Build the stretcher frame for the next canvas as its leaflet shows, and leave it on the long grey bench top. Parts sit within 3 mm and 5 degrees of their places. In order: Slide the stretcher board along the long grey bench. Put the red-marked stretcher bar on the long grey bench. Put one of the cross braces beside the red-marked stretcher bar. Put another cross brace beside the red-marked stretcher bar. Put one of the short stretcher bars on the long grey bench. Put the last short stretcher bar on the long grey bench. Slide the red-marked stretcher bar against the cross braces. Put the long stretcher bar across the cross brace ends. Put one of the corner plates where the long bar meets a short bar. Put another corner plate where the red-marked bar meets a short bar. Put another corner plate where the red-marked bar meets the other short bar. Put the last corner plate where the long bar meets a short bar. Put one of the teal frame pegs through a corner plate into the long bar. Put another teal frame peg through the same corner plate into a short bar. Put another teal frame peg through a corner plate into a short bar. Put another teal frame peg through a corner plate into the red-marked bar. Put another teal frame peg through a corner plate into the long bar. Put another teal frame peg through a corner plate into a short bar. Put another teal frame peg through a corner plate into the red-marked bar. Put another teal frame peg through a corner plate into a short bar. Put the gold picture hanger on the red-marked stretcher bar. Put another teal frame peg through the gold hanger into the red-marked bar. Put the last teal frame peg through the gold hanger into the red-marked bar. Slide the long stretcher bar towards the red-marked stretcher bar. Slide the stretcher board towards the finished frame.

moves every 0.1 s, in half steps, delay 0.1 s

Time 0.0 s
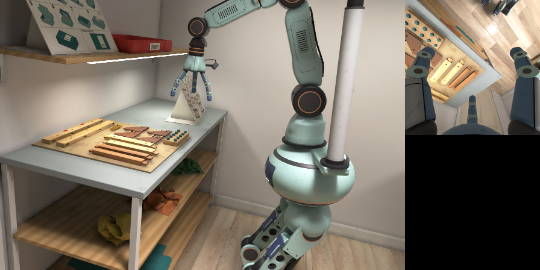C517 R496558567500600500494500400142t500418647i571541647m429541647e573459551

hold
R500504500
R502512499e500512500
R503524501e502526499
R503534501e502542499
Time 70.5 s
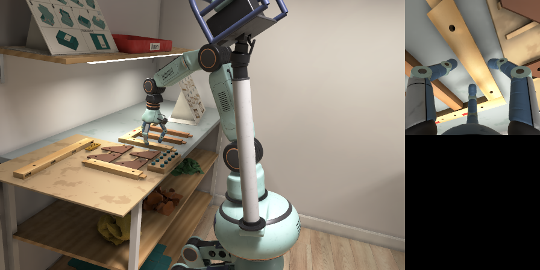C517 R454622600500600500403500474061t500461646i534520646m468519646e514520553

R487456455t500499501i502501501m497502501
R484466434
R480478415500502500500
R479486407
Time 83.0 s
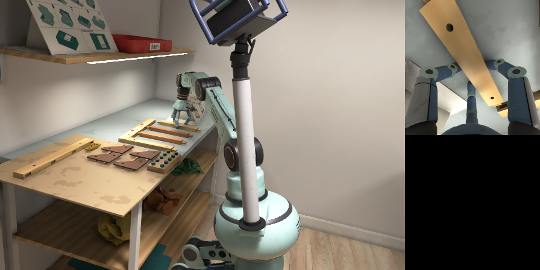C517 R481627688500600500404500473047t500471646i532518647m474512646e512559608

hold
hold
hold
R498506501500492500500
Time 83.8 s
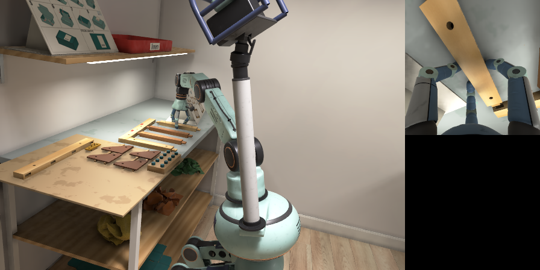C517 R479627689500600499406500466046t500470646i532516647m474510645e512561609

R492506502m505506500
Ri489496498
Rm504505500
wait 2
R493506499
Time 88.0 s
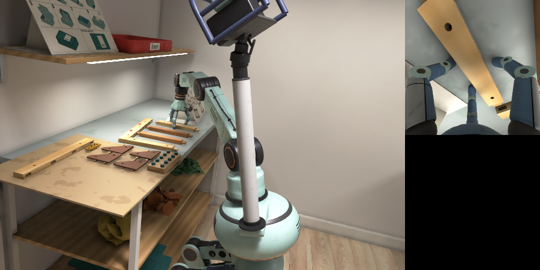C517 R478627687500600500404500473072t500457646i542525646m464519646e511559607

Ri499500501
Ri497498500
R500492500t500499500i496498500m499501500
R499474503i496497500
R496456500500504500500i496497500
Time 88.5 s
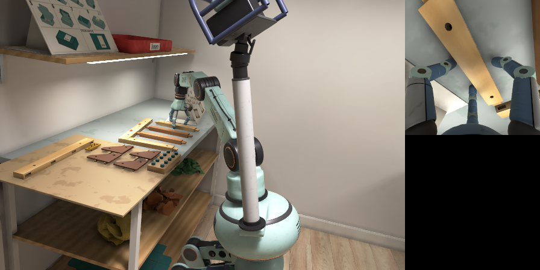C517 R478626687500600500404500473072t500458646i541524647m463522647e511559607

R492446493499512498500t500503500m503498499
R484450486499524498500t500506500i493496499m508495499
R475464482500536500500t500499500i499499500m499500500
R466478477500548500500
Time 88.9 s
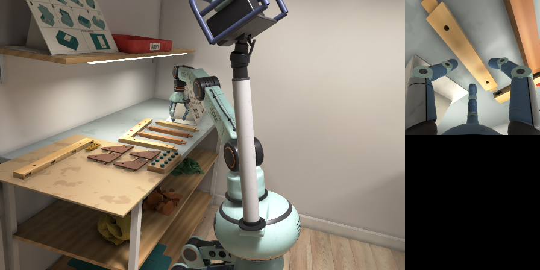C517 R475615685500600500401500486062t500461646i535520646m467519646e511558606

R457486470500558500500
R454492468500562500500i501501500
R456496467500562500500
R456498469500562500500
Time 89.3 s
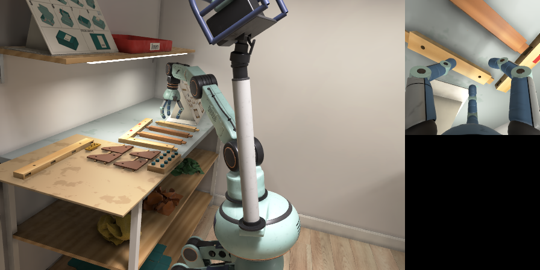C517 R466612679500600500404500530069t500457646i537521647m463521646e507556603

R454496468500564500500
R454496468498566501500
R454498468498564501500
R454498468500564500500
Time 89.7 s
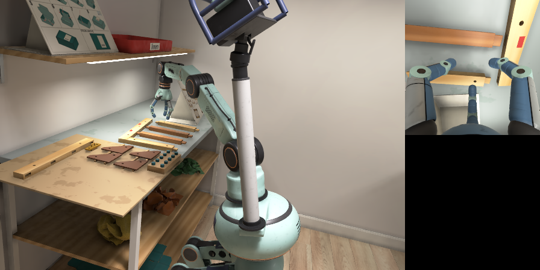C517 R456612672500600500429500571069t500457646i537521647m463521646e503555599

R453498466500564500500
R453500466500564500500
R456504467500566500500
R456508467500564500500
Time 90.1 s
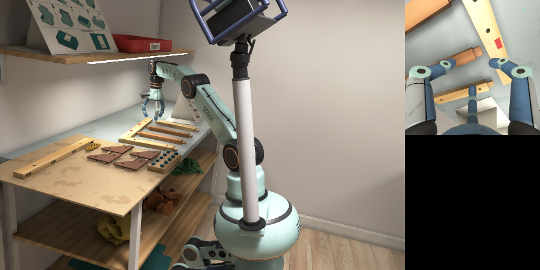C517 R446612664500600500470500595069t500457646i537521647m463521646e498556596

R454508468500564500500
R455510470500564500500
R456510469498564501500
R456506469499562503500
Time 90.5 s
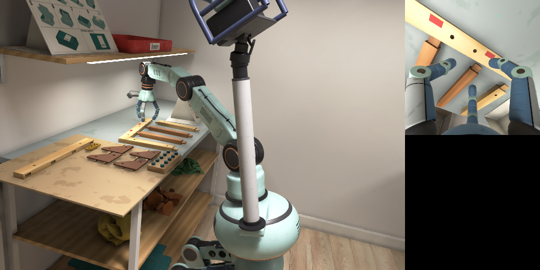C517 R436614658501600500518500598069t500457646i537521647m463521646e493558593

R457502470501558502500
R464500474500550500500
R474498480500538500500
R482500487500524500500
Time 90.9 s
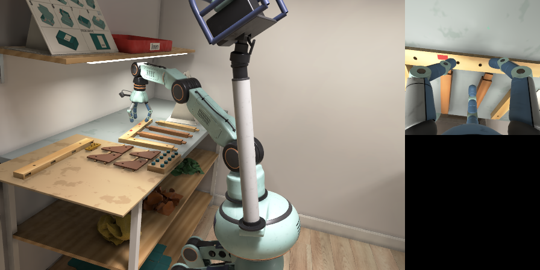C517 R428614652500600500556500583069t500457646i537521647m463521646e489561591

R493508495500512500500
R498516501
R500512500
R500506500
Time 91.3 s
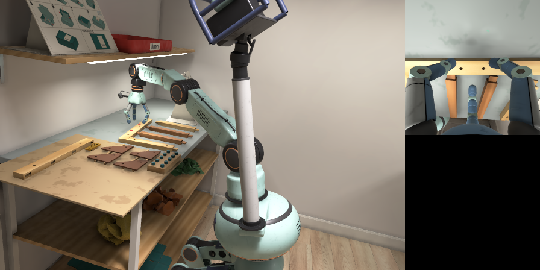C517 R426616650500600500563500578069t500457646i537521647m463521646e488562590

hold
hold
hold
R500512500
R502526499
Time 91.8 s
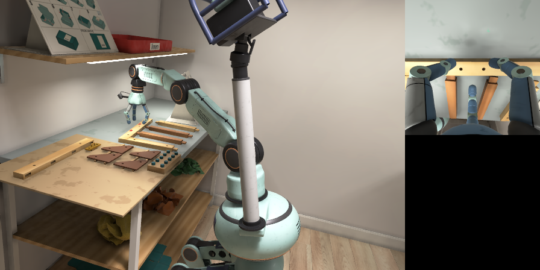C517 R426616650500600500562500578069t500457646i537521647m463521646e488562590

R501536497
R499540498
R500534500
R500524500
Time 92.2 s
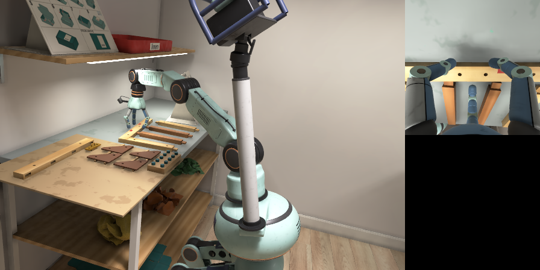C517 R426623650500600500562500578069t500457646i537521647m463521646e488561589

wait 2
R500500500
hold
Rt500505500i495497500m505497500
Rt500511500i490494500m510494500
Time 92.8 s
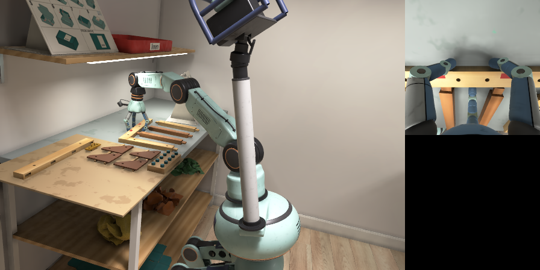C517 R426627650500600500562500578069t500457646i537521647m463521646e488561589

Rt500511500i490494500m510494500
Rt500501500i498499499m502499499
Rt500501499i497499498m505497498
Rt500504498i493497497m509495497
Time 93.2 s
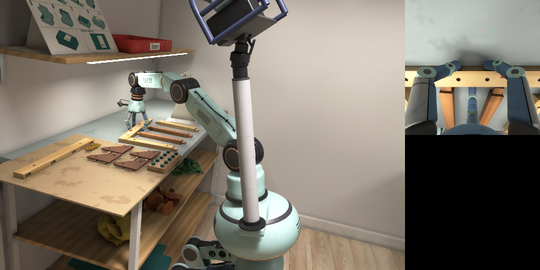C517 R426627650500600500562500578054t500465646i530516646m469518647e488561589

Rt500506498i492496497m510494497
R503500501500502500500t500508498i491496498m512493497
R507500501500506500500i492498499
R510500502500508500500m513492496
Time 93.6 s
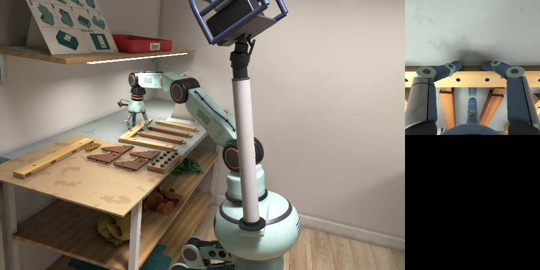C517 R426627650500600500563500577048t500468645i527513645m470518646e488561589

R510500502500506500500i493500499
R508500503500506500500t500505499i493501499m512492496
R507500501i493502499
R504500500500502500500
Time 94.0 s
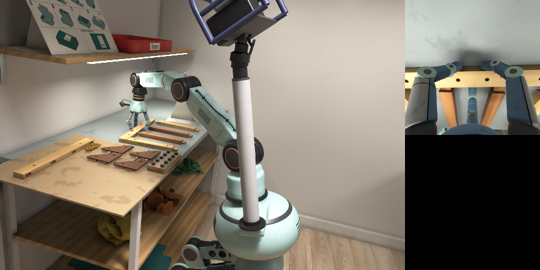C517 R428627651500600500567500574047t500469645i526512645m470518646e489559589

R503500501500502500500
Ri492503499
hold
Ri492503498m511491496
hold
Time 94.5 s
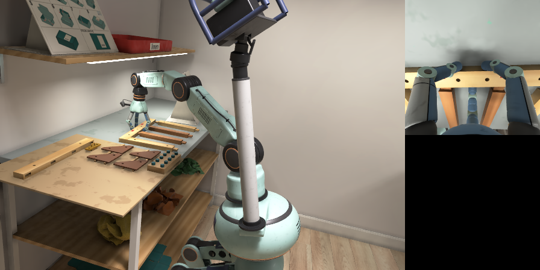C517 R429627651500600500568500574047t500469645i526512645m469518646e489558589

hold
R503500501500502500500
R506500503500504500500i493504499
R510500502500506500500
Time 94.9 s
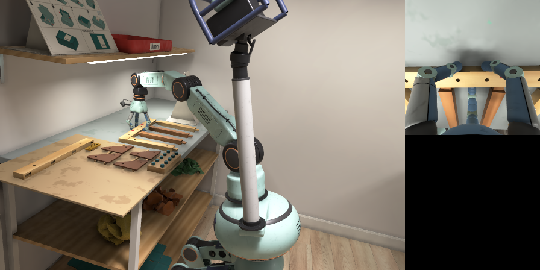C517 R429627651500600500568500573047t500469645i525513645m469517646e489558589

R512500501500508500500
R513500500500508500500
R512500498500506500500
R510500497500504500500
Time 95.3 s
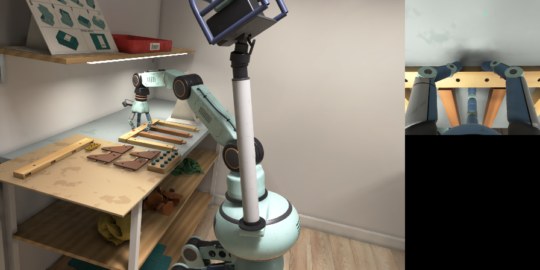C517 R431627651500600500572500570047t500469645i525513645m468517646e491556588

R508500498500504500500i493497498m513493497
hold
hold
Ri493500498
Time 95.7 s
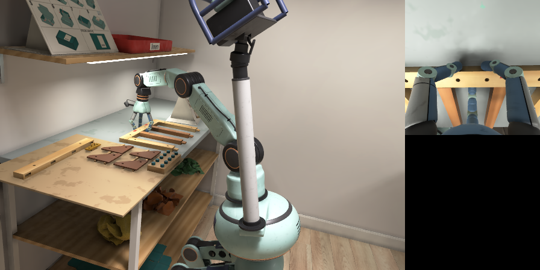C517 R433627651500600500573500568047t500469645i525511645m469517646e492554587

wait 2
R501500493
R499500489i493502498m512492496
R497500486
R497500486
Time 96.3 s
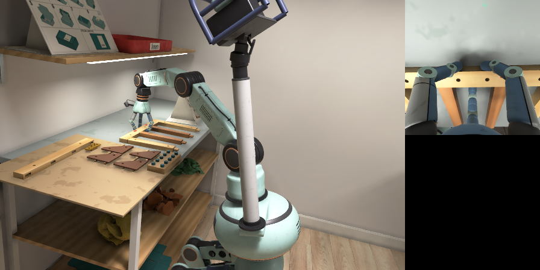C517 R433627650500600500573500568047t500470645i525511645m469518647e492553587

R499500489
R499500494500498500500i492502498m511490496
R500500496
hold
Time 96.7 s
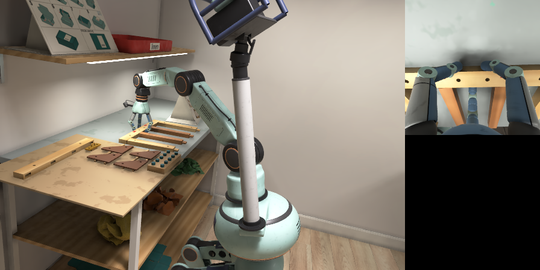C517 R433627647500600500573500569047t500470645i525512645m469518647e492551585

hold
hold
R498500496i492503498m511490496
R498502492
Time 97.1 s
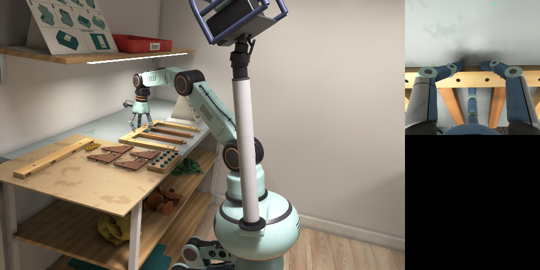C517 R433627647500600500573500569046t500470645i525512645m469518647e492551585

R500500500
R504500512
R506502515
R506500511i493505499
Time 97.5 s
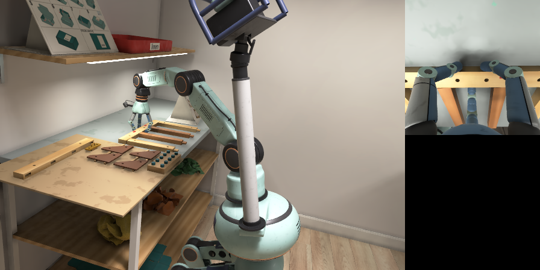C517 R433627648500600500572500569046t500470645i524511644m468516647e492551585

R504500507
hold
Ri495499499m514494497
hold
hold
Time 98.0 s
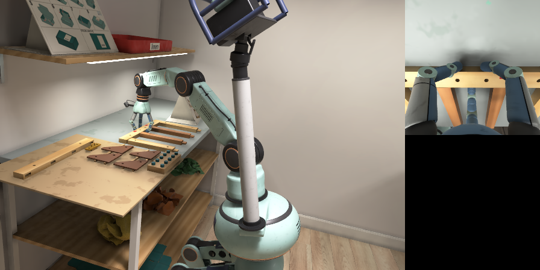C517 R433627649500600500573500569046t500470645i524511645m468517647e492552586

R501502502500498500500
R504502503500496500500
R504502503500496500500
R504502503500496500500
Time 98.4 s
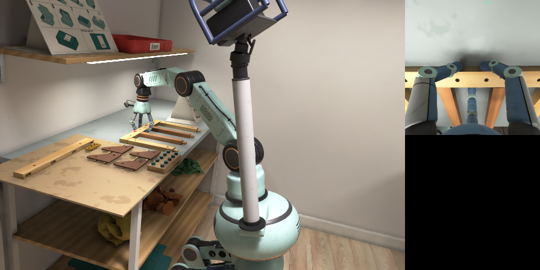C517 R434627649500600500572500570046t500470645i524510645m468517647e492552586

hold
hold
hold
hold
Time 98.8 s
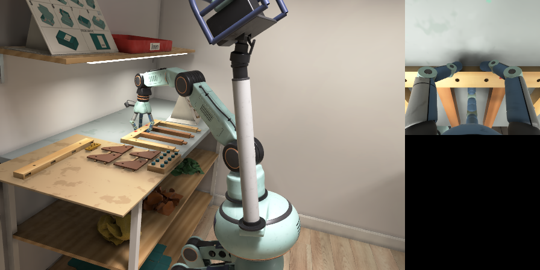C517 R434627649500600500571500570046t500470645i524510645m468516647e492552586

Rt500502499i497500499m507497498
Rt500499500i499500500m500499500
Rt500498500i502501500m498501500
Rt500496500i504502500m497502500
Rt500491501i511508501m494504500
Rt500489501i510509501m494505500
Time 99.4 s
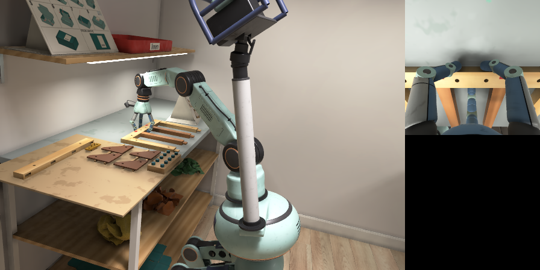C517 R434627649500600500571500571051t500467645i526511645m466518647e492552586

Rt500494501i507507501
Ri503504501m499502500
hold
Rm503499500
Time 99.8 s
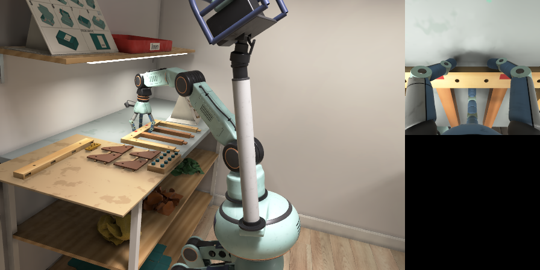C517 R434627649500600500571500571069t500458647i536520646m461522647e492552586

hold
hold
R500480500t500499500i501501500
R499460498
R495450491
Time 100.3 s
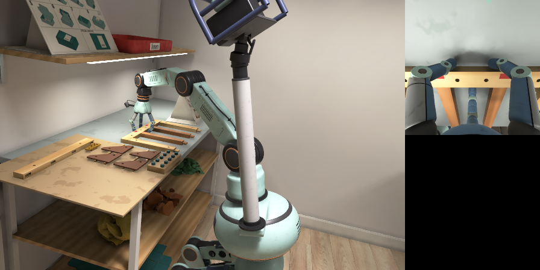C517 R434627649500600500571500571068t500458647i536520647m463521647e492552586

R489452479
R477460456
R467474436499500503500
R460486419
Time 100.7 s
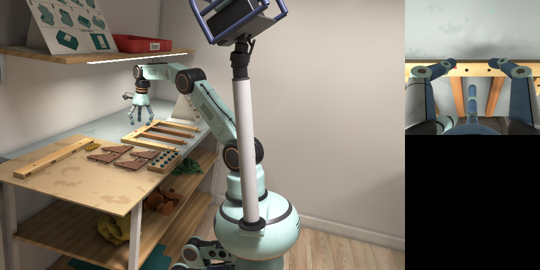C517 R432615644500600500571500571069t500457647i537521646m463521647e493548583

R455496411
R453500405
R451502406501500502500
R452500403
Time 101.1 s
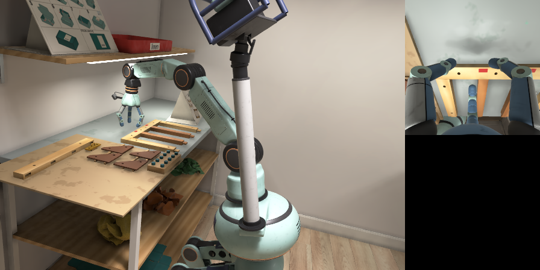C517 R423614628499600500571501571069t500457647i537521646m463521647e491543573

R453502405
R453504405499500503500
R451504406
R453504405
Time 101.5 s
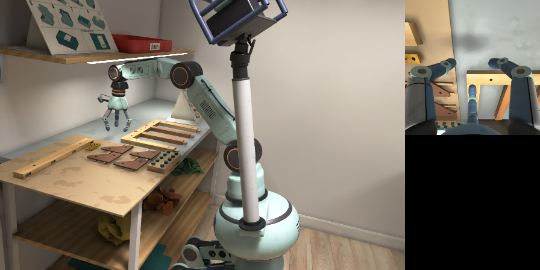C517 R411614605497600501571501571069t500457647i537521646m463521647e488541564

R453504405
R453502405499498503500
R451500406
R451498406499500503500
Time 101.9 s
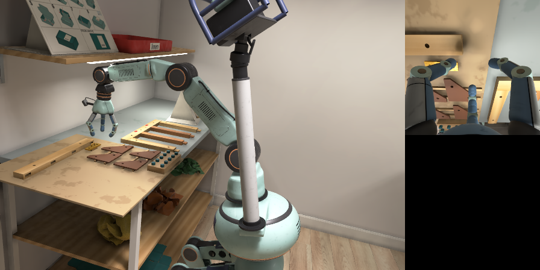C517 R401615584497600501570502571069t500457647i537521646m463521647e484542556

R451500406
R453498405501500502500
R453496407
R453494405499500503500
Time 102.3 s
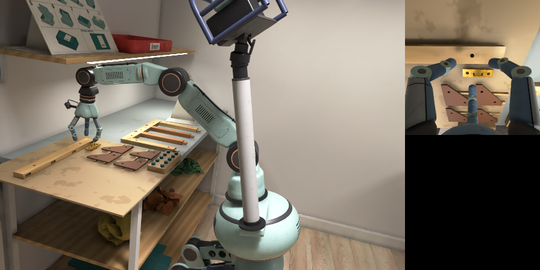C517 R390615564495600502570502571069t500457647i537521646m463521647e478547548

R453496410499500503500
R459498422
R466500434499500503500
R476500454
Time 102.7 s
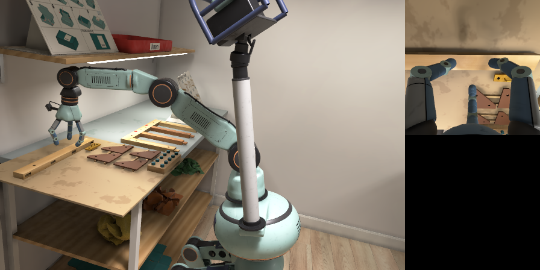C517 R380614544494600502570503571069t500457647i537521646m463521647e470557540

R485500472
R492502484
R495502491
R498502496
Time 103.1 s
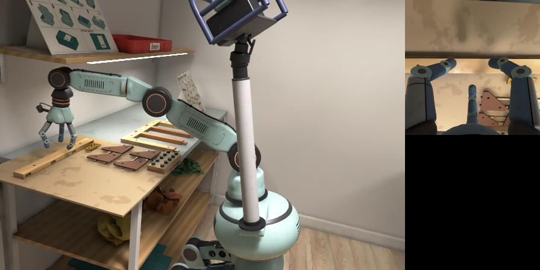C517 R376614537493600502570504571069t500457647i537521646m463521647e466564536

hold
hold
R500500500
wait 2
R498506501
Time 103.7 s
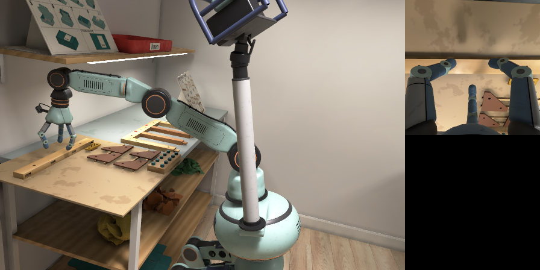C517 R376614536493600502570504571069t500457647i537521646m463521647e466565536

R496516502
R492526502
R492530502
R495532503
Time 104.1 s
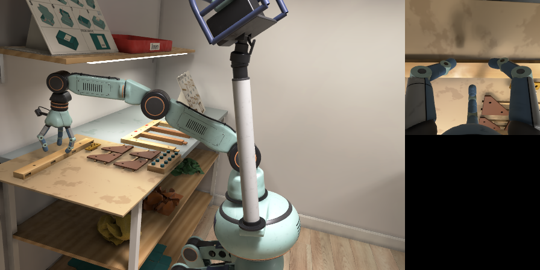C517 R375617537493600502570504571069t500457647i537521646m463521647e465567536

R498532501
R498524501
R498514501
hold
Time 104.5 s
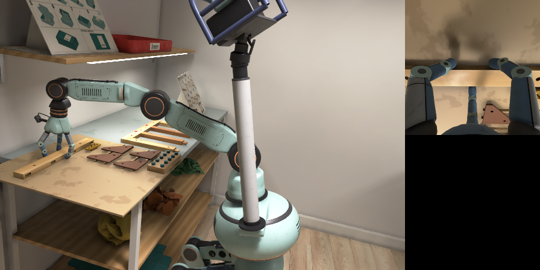C517 R374624537493600502570504571069t500457647i537521646m463521647e465567536

R500502500
hold
hold
Rt500512500i490494500m511494500
hold
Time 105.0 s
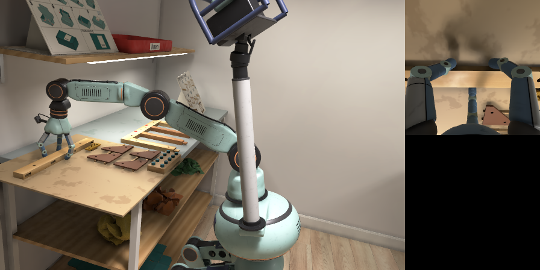C517 R374624537493600502570504571068t500458647i536521647m464521647e465567536

Rt500508500i493496500m507496500
Rt500499499i499500499m503498498
Rt500502498i495498498m507496497
Rt500505498i492496497m510494496
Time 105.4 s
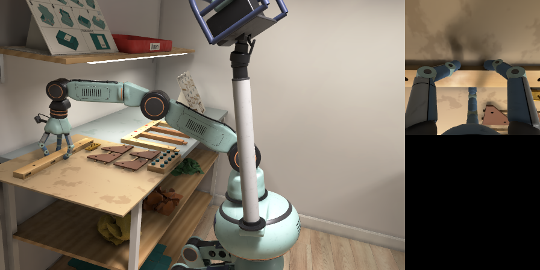C517 R374624537493600502570504571053t500465646i529516646m469518647e465567536

R500496500
R502488499t500508498i491496497m513493496
R504478500
R504470500i492499498m513492496
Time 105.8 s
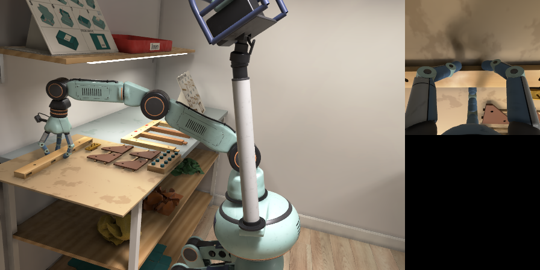C517 R374623537493600502570504571048t500469645i526512645m469518646e465567536

R509464504500498500500t500505499
R521464509502490499500
R536472522502478499500i492501499
R554484535501466497500i492502499
